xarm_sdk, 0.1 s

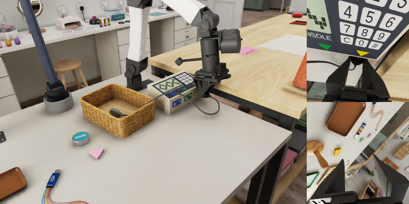R 291 -324 126, 78 16 -61, 28 78 56, 75. L 332 419 42, 17 1 -98, -6 100 0, 31. Camera 844 -187 448, -70 52 -49, 61 79 -4
right.set_servo_cartesian([290.9, -324.2, 125.6, 137.6, 34.3, 133.4])
right.set_gripper_position(850)
left.set_servo_cartesian([332.4, 419.0, 41.9, -179.9, 10.0, -176.8])
left.set_gripper_position(353)

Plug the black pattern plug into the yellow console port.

left.set_servo_cartesian([331.1, 418.9, 41.8, -180.1, 9.6, -177.0])
left.set_gripper_position(239)
